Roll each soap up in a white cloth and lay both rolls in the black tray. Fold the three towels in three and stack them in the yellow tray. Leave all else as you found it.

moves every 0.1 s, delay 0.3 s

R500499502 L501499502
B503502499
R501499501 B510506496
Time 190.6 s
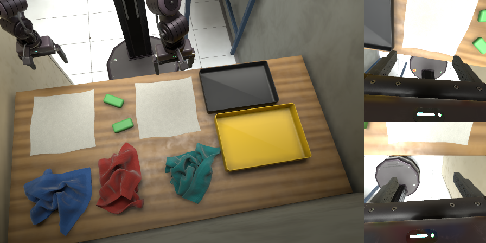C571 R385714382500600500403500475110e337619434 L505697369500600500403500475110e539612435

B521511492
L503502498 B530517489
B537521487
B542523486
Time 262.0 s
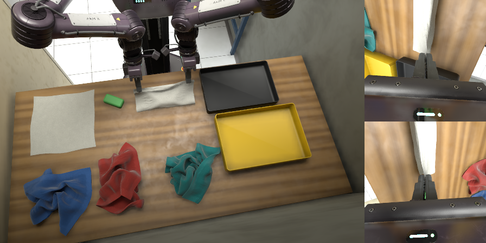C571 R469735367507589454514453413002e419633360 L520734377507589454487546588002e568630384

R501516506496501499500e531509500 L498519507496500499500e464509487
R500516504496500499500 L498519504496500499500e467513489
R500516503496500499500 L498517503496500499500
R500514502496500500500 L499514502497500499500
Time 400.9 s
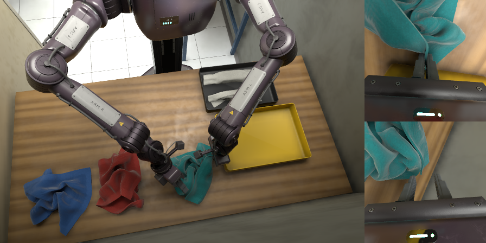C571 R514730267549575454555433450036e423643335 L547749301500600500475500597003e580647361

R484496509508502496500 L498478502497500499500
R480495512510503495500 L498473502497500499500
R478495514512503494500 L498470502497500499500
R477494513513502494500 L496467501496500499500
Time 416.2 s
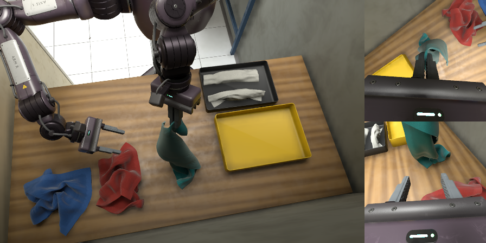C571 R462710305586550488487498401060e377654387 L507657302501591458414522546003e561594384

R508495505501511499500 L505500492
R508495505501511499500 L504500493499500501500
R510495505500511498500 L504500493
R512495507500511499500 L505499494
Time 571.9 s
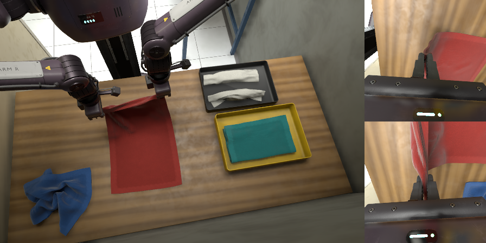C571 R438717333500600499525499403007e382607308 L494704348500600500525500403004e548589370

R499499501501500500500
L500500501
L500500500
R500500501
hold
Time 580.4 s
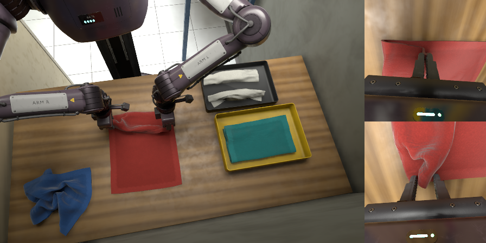C571 R441746333501600497516497401032e385637306 L500742328505596473515473405004e556632364

R499500501
hold
hold
hold
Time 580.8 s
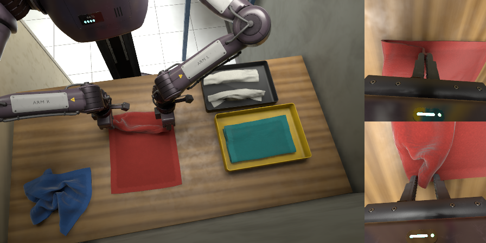C571 R441746333501600496516496401021e385637306 L500742328505596473515473405004e556632364

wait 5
R500499500
R501498498498500500500 L500499500501500500500
R501498495496500499500 L500500500502500500500
R501497493494500499500 L500500499502500500500
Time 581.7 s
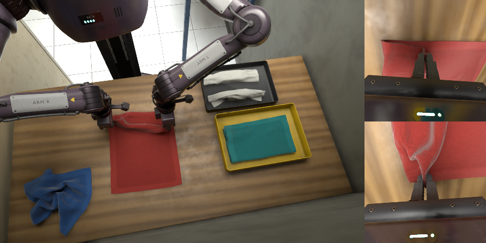C571 R441746333501600496516496401005e385637306 L500742328505596473515473405004e556632364

R502497491492500499500 L499500499503500501500
R503496490491500499500 L500500499503500501500
R502496490491500498500 L500500499503500501500
R502496489491501498500 L500500500504500501500
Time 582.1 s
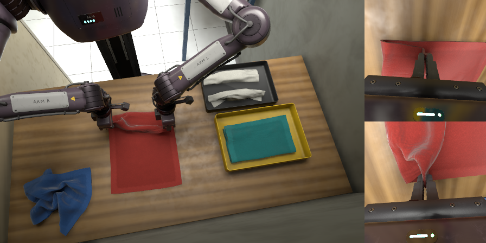C571 R441745330502599488516488402005e386636305 L500743328505597477516476404004e555632363

R502496490492501498500 L500499500
R502497492493500499500 L500499500502500500500
R501498495494500499500 L500500500502500500500
R501498498496500499500 L500500500502500501500
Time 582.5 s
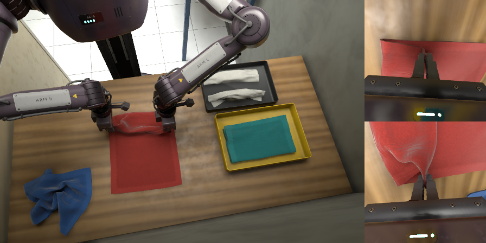C571 R442744325504597477515476404005e387636305 L500743327504598481516481403004e555632363

hold
R500499500
hold
hold
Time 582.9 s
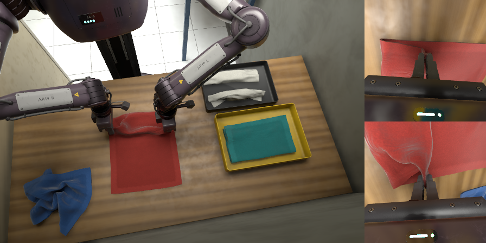C571 R443743323505595470515470406005e389636305 L500743327503599483516483403004e554631362

hold
R499499502500500500500 L499498502
R499497503 L499495504
R499494505502500501500 L499491506
R498493507503500501500 L499489508500501500500
R498492509503500501500 L499486510
R498491510503500501500 L498484511
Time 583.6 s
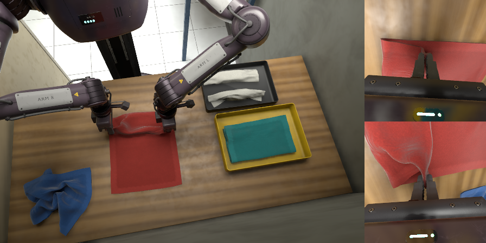C571 R443742324505596471515470406005e389636305 L500741327503599483516483403004e555630363

R498490511504500501500 L497484512
R498490511505501501500 L497485513502500500500
R497491512506500501500 L497486514503500500500
R497492513506500501500 L497487515504500501500
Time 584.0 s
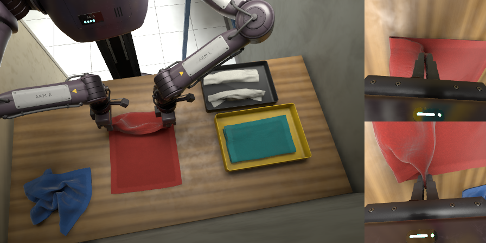C571 R442738327503597476516476404005e388634305 L500735332503598483515483403004e557627365

R497492515506500501500 L497488515505500501500
R497492516507500501500 L497489516506500501500
R498493515507500501500 L496489517506500501500
R498493515507500501500 L496489516506500501500
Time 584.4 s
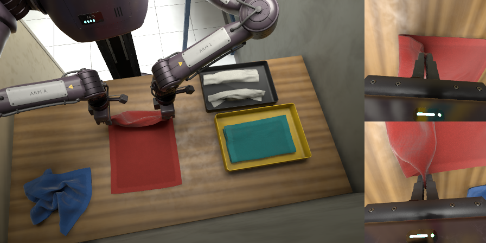C571 R441735332502599485516484402005e386633305 L499729337502599487516487402004e559624367

R497493514506500501500e498495500 L497491515505500500500
R497494512505500501500 L498492513504500500500
R498495509504500501500 L497494510503500501500
R499497505503500501500 L498496506502500501500
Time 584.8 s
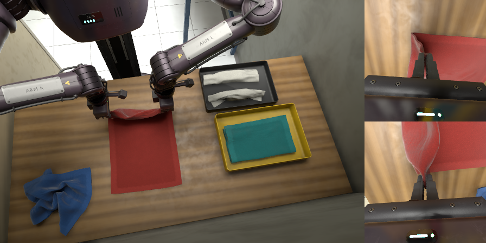C571 R440731339501600495516495401005e385631305 L497725344501600496516496401004e559622368

R500499503
L500499501501500500500
hold
hold
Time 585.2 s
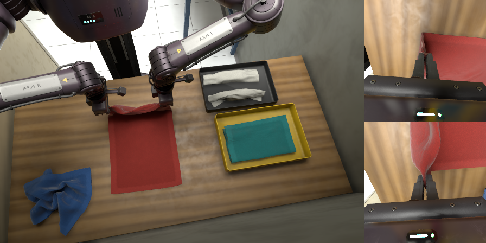C571 R440730342499600500516500401005e385631305 L497722348500600499516499401004e560621368

hold
hold
hold
hold
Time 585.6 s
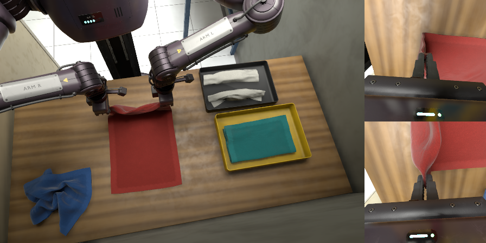C571 R440730342499600500516500401005e385631305 L497722348500600500516500401004e560621368

hold
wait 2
R499500499499500499500 L500500499499500500500
R500501498497500499500 L500501497497500499500
R501502495494500499500 L501502494495500499500
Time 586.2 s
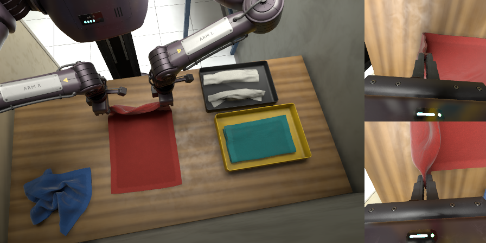C571 R440730342499600500516500401005e385631305 L497722348500600500516500401004e560621368

R501502492491500498500 L501503491493500499500
R501503490488500497500 L502505487492500498500
R502504489486500497500 L502506485490500498500e498502497
R502505488486500498500 L503506485489500498500e500502500
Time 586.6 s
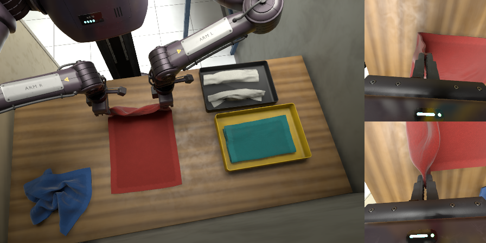C571 R440731339501600491516491402005e386631305 L497724344501600492516492402004e560622368

R502505488486500498500 L503507485489500498500
R502506489486500497500 L502510485490500498500
R501507489487500497500e523508502 L502511485490501498500
R501508489487500498500e531505504 L501513485490501499500
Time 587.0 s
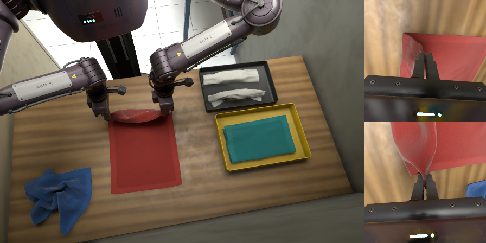C571 R441733334504596473515473405005e392633305 L498726338504598479515479403004e559623368

R502509490488500498500e535502506 L501514486490500499500
R502509491489500498500e536501508 L502514487490500498500
R501510492489501498500e537506510 L502515488491500498500
R501509493491500498500e527509510 L501514490493500499500e502515504
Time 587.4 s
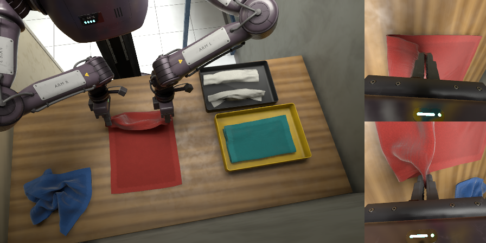C571 R442736329508589455514454412005e403636305 L499732331506594465514465408004e559627367

R500508495494500499500 L501513492494500499500e504519508
R499507498496500499500 L500512495
R499507501498500500500 L499511497498500500500
R498508502502500501500e491502497 L499511500501500500500
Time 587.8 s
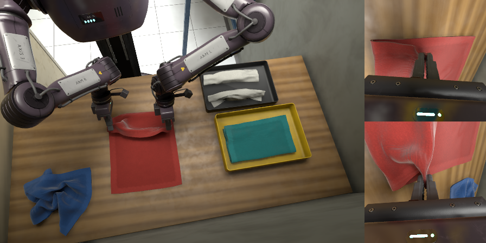C571 R442742325510581442513441420005e419640310 L500740326508588454514453413004e559635368

R498508503505500501500e481496491 L499510502504500501500
R499506504507500501500e478491491 L498509502506500501500
R499505505509500501500e474490491 L498507503506500501500
R499503504507500501500e478493491 L498505503505500501500
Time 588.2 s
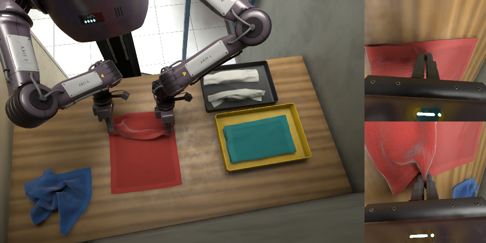C571 R442745325509582444513443419005e417642309 L500745325507589455514455412004e558638368

R500501504505500500500e483497495 L499502503504500501500
Re489498497 L500500501
hold
R499500501
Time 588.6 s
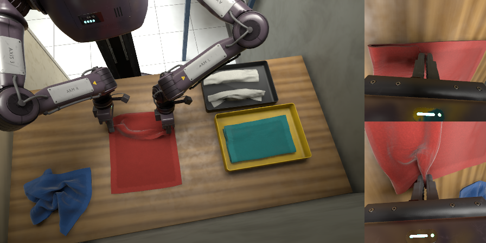C571 R442747326508588453514452413005e408640307 L500747326506592462515462409004e557638367

hold
hold
R499500501502500501500 L499500501501500500500
R499500501504500501500e486498498 L500500501503500500500
